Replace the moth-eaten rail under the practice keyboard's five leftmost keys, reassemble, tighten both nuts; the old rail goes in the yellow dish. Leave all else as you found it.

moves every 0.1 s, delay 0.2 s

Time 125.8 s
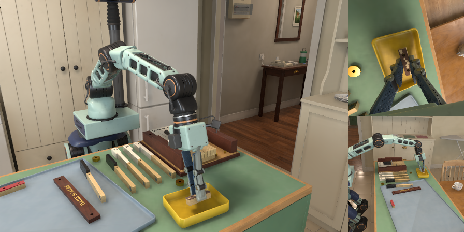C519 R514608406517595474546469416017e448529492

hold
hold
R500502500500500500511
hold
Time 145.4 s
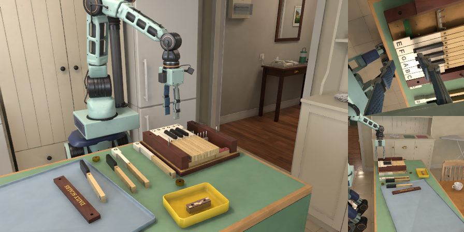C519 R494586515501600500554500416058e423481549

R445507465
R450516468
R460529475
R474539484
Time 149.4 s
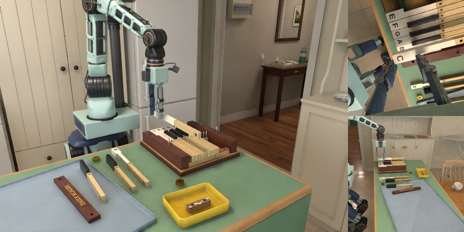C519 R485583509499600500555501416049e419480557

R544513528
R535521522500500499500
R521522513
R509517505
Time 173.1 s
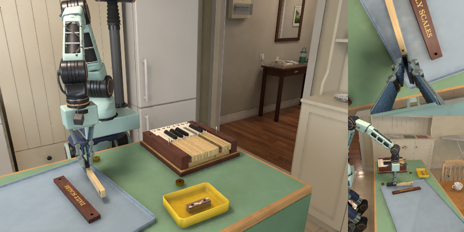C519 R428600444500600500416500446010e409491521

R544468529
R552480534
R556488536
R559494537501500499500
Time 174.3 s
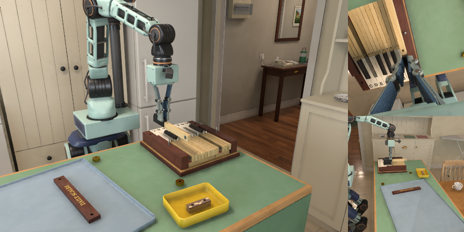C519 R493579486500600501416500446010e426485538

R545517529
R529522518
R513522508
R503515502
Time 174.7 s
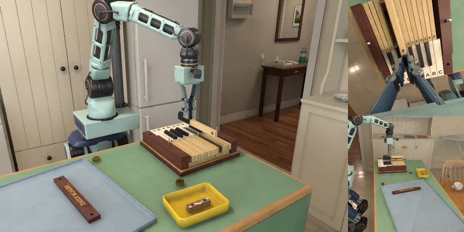C519 R516583501501600501416501446010e437489533

R500507500
hold
hold
hold
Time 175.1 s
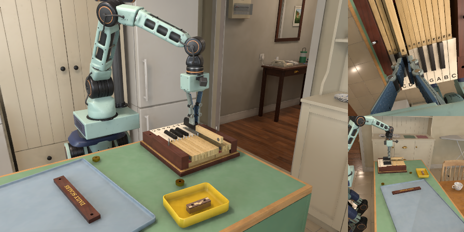C519 R520589503502600501416502446010e440491531

hold
R499502499
R499504499
R500506500
R500507500
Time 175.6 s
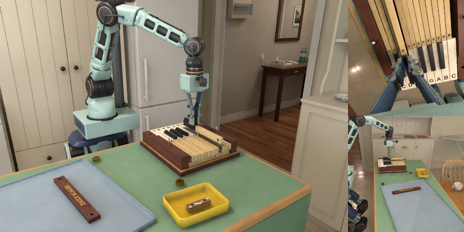C519 R520590503502600501416502446010e440491531

R500505500
hold
hold
R500505500
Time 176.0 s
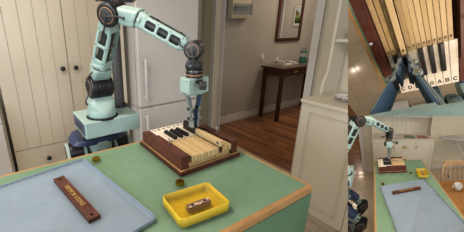C519 R519593503502600501416502446010e441491530

R500511500
R500514500
R500513500
R500508501
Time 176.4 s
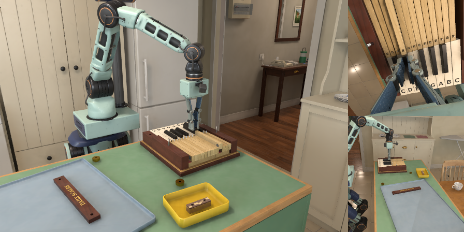C519 R519596503502600501416502446010e442492529

hold
R500500500
hold
R500500500500500500510
R500500500500500500506
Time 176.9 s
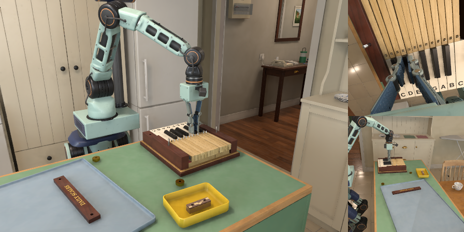C519 R519598503502600501416502446010e442492529

hold
hold
R499497499
R498485498500499500500
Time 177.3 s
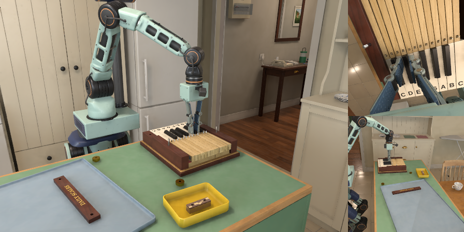C519 R519598503502600501416502446017e442492529

R494472495
R479470482500499500500
R462477468500498501531
R451487459501498501500
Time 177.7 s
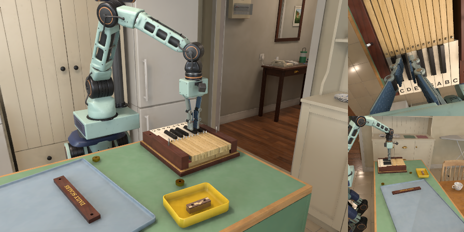C519 R517590501502600501416502445017e437489531

R448495458501498500500e474495499
R447499456500498500500
R447500456499498501500
R447500455499498501500
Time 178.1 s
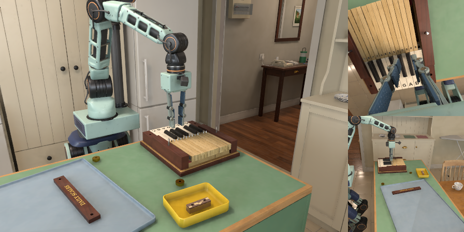C519 R499586486502600501418502443035e429487532

R447500456500498501500
R446500455500498501500
R447501455499498501500
R447501455499497501500
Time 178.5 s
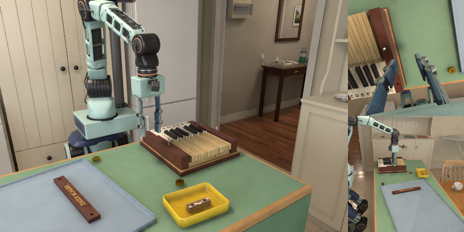C519 R476585467502600501420502440048e421487530

R447501456
R447502456500498500500e482511477
R447505456499498500500e480514474
R449512457499498501500
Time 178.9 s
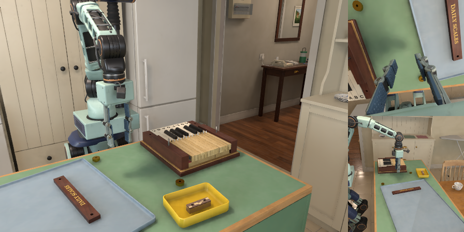C519 R453586447501600501422501438048e415490523

R453519460499498501500
R461529467499498501500
R471536476499498500500
R485533487
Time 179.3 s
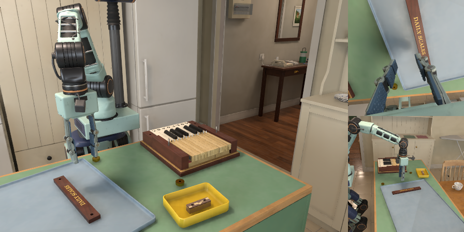C519 R430591429501600501424501435048e407497510

R494525495499499501500
R500514499
hold
hold
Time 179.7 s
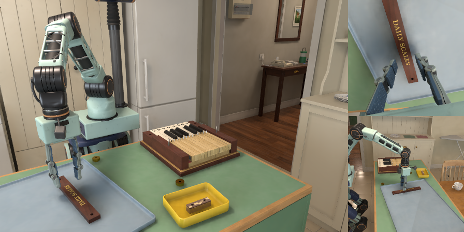C519 R421604422500600501425501433048e404504503

hold
R500507501
R500513501
R500516501
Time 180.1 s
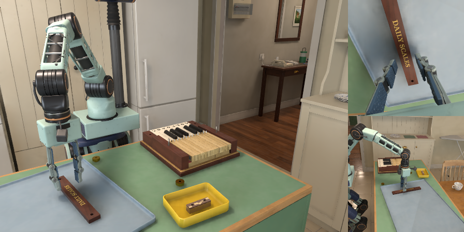C519 R422605422500600500426500433048e404504502

R500513501
R500508500
hold
hold
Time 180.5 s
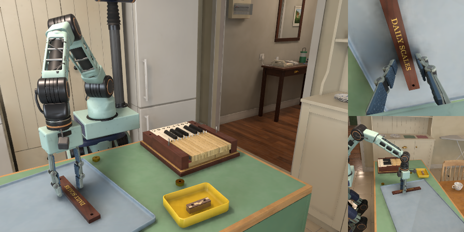C519 R422611422500600500426500433048e404506501

R500499500500500500460
R500499500500500500460
R500500500500500500460
R500500500500500500460
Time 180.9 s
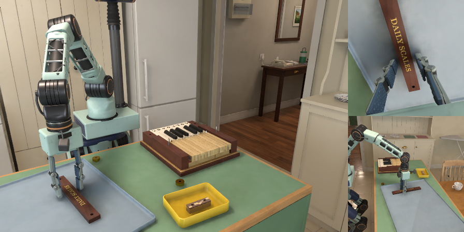C519 R422612422500600500426500433045e404506501

hold
hold
hold
hold
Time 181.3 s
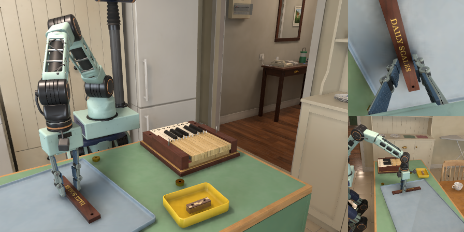C519 R422612422500600500426500433031e404506501

R500485500
R501469501500497500500
R508456505499490500500
R518452511500483500500
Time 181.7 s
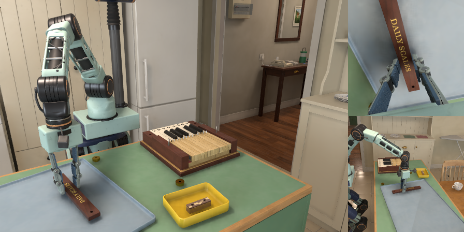C519 R422607422500600500426500433031e404505501

R531457520500480500500
R542467527501479500500
R550478532501477500500e510486519
R555486535501476500500e511489517
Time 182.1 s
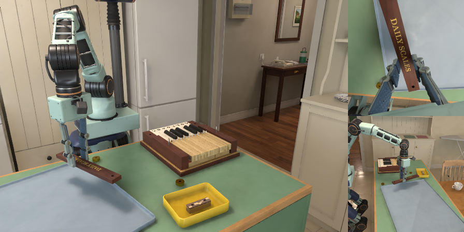C519 R434587430500600499448499414031e408496512

R556494536500477499500e513491514
R557498537500477499500
R557499536501477499500
R557499537501477500500
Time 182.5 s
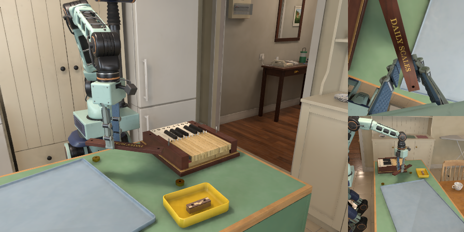C519 R458583446500600499481499402031e414492519

R557500537501477500500
R557500536500477499500
R557500536500476499500
R556500535500477499500
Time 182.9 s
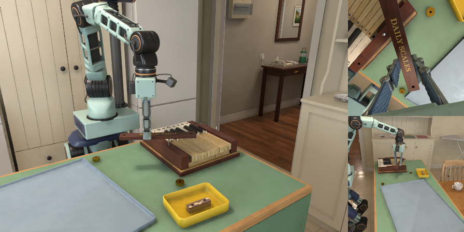C519 R480583460499600500512500401031e419491520

R552502533500479499500
R546505530501481500500e520510490
R533508521501486499500e515510490
R519510512500492499500e509507494
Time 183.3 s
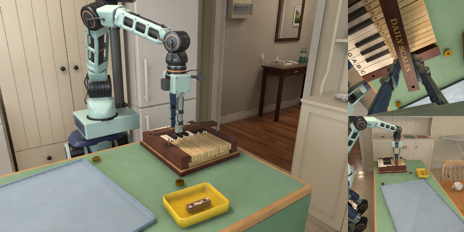C519 R504584475500600499544500410031e429493519

R508507505500496499500
R502505501
hold
hold
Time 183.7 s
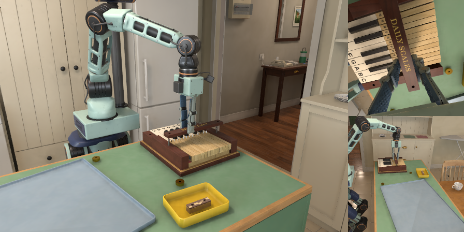C519 R511587480500600500554500416031e434497516

hold
R499501500
R498503500
R498506500
R499507500
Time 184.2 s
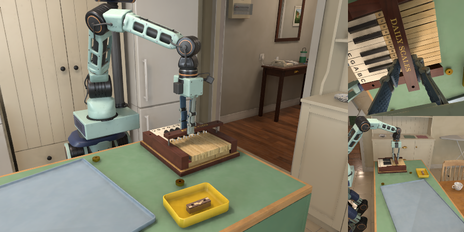C519 R511588480500600500554500416031e434497516

R500505500500499500500
R500501500
hold
hold
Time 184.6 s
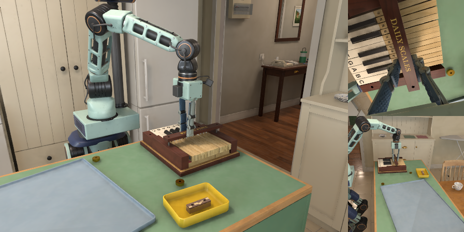C519 R511591479500600500554500416031e434497515

R500506500
R500512500
R500510500
hold
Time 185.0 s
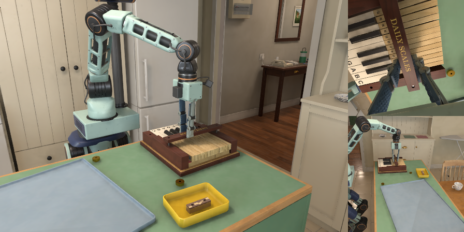C519 R511592479500600500554500416031e434497515

hold
hold
R500503500
R500506500
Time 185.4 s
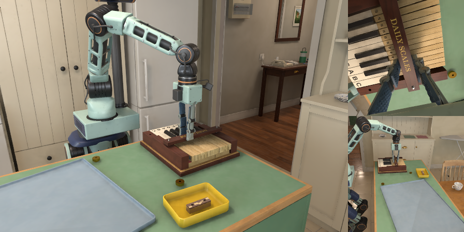C519 R511594479500600500554500416031e434498514

R500505500
hold
hold
R500500500500500500514
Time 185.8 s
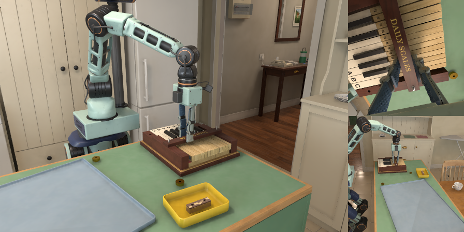C519 R511596479500600500554500416031e434498514

hold
hold
hold
hold
hold
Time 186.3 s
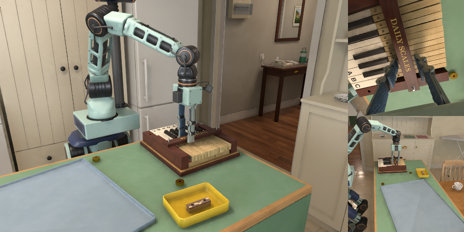C519 R511596479500600500554500416045e434498514

R498493500
R494479499
R478473498
R455478496
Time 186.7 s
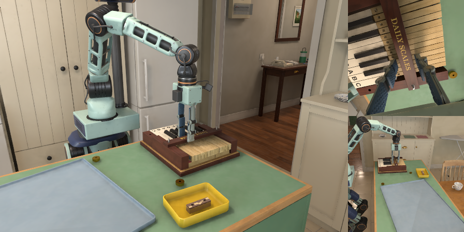C519 R510593479500600500554500416045e434498514

R438488495
R432495494501501500500
R431500494
R430501494
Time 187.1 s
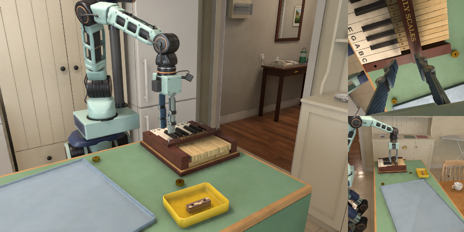C519 R489585478500600499554499416045e422490524

R431502494
R432504494
R432509494
R436516495500500500500
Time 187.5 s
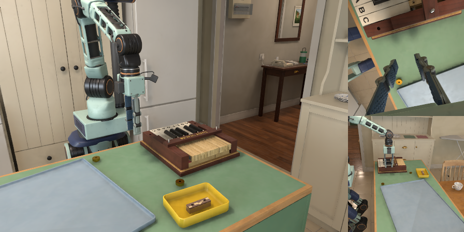C519 R459586475501600500554499416045e413483540

R444525495
R457535496
R472538498e484505479
R487531499
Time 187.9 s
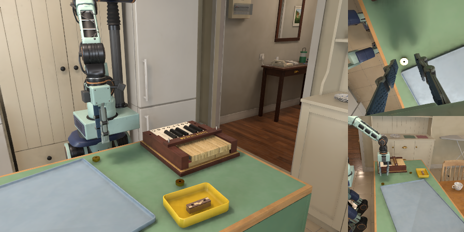C519 R433595472501600500554499416045e410481547

R497519500
R501509500
hold
hold
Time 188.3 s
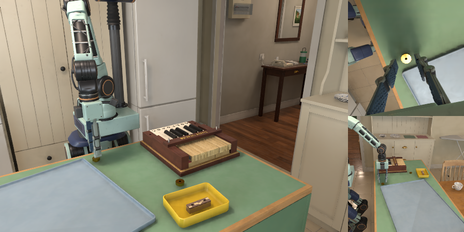C519 R428606472501600500554500416045e405483539

R500505500
R499511500
R499513500
R500512500
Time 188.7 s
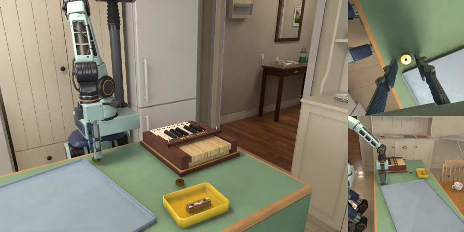C519 R428609472500600500554500416045e404484537

R500507499
hold
hold
R500499500500500500460
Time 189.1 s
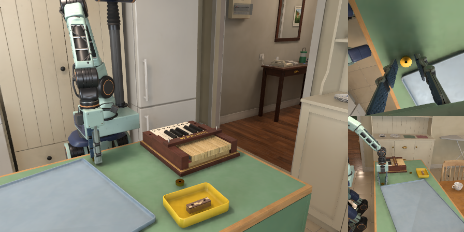C519 R428612472500600500554500416045e403485534

R500500500500500500460
R500500500500500500460
R500500500500500500463
hold
hold
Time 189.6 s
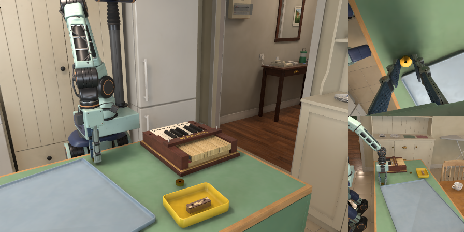C519 R428612472500600500554500416027e403485534

hold
hold
R500485500500499500500
R502470500500496500500
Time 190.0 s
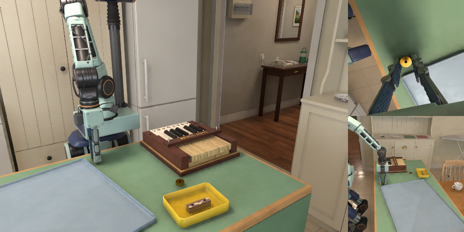C519 R428612472500600500554500416026e403485534

R508457503500486500500
R518452504501475500500
R532457507501470500500
R544466510501469500500
